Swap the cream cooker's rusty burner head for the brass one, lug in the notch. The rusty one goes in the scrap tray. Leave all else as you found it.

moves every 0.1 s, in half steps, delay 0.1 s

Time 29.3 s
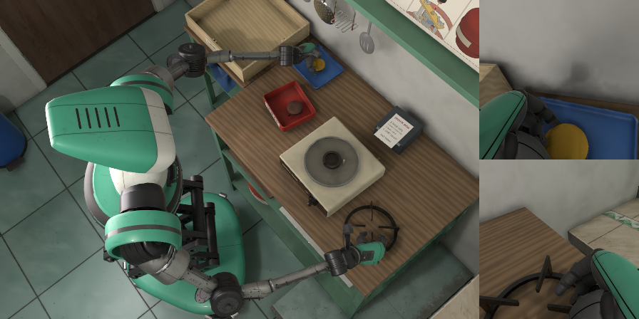C564 R562898374515574566598500478017t515524624i515570625m506543574r490541566l479539559e450858323 L528905547539592491475501403034t515487624i515420625m506457571r490460563l479461557e421842512

Lm500500497l501499498
Rr501499501 Lm500500497r500500497l501499498
Lt502476496m500500497r500500497l500500498
R500502500497496501500t499504500i500495500r500499500 L499488497
R497506501491490503500r499500499 L499466496m500500497r500499498l500500498e491484516
R497506503488488505500t500504500i500495500 L502442482e490476520
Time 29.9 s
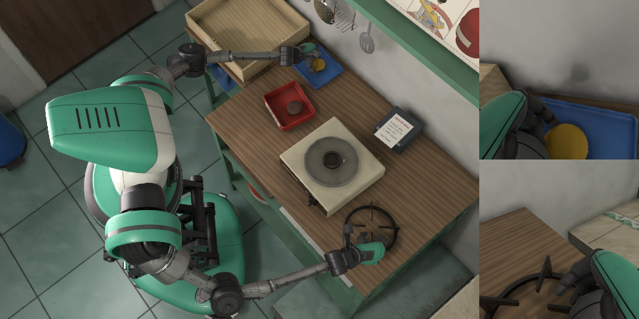C564 R562898374514574566598500479017t515524624i515569625m506543574r491540567l479539559e451858323 L528905546539592491475501403034t515487624i515421625m506457567r491460559l479460554e420842512

R497504501t500504500i500494500 L504426461499502502500
L504428432m500499498r499499499l500499498
Rt500503500i501494500 L505442409501502504500
Rt500503500i501494500 L505454395
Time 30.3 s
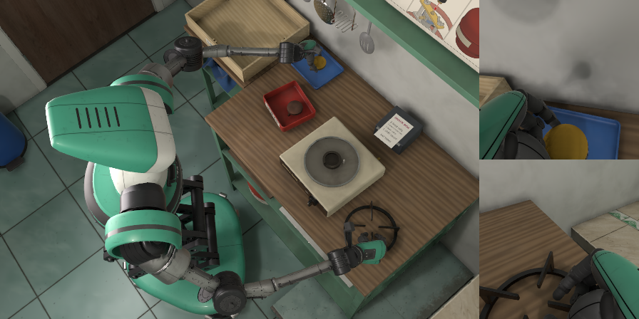C564 R562899374509578562599501484008t515530624i515562626m506543574r490540566l479539559e453856323 L529892539538592491474501403034t515487624i514421625m506456564r490459558l479459552e418838516

Rt500503500i501494500 L509458390501502504500m500499499r500499499
Rt500504500i501494500 L507458391
Rt500504500i501494499 L507458389501502504500e531504482
Rt500504500i500498499 L507460391e536504480
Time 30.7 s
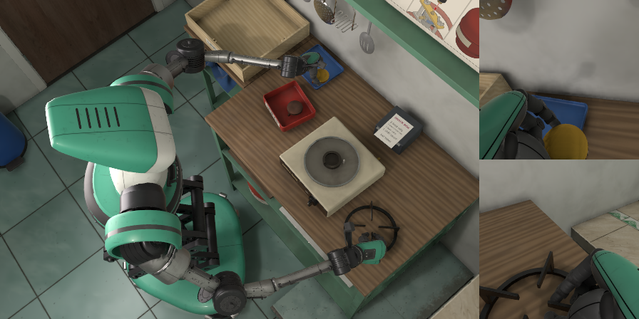C564 R562899374509578562599501484002t515533624i516556626m506543574r490540565l479539559e453856323 L530884518536593491474501404035t515487624i514421625m506455563r490458556l478459551e421839514

Rt500504500i500499499 L509462390501502504500e542508471
Rt500504500 L508468387e545512464
Rt500504500 L508476385501502504500e549512459
Rt500503499i500496499 L506484387e548514452
